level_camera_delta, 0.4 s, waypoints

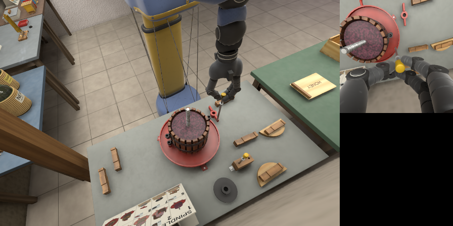R 154 512 416, 6 100 -6, 99 -5 14, 2, tips 0 -12 175, 15 18 178, -15 8 176. Base. Camera 1631, -9 82 56, 99 11 0

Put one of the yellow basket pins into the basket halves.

R463508536503493499498t500518492i500479491m500494498 B500500500
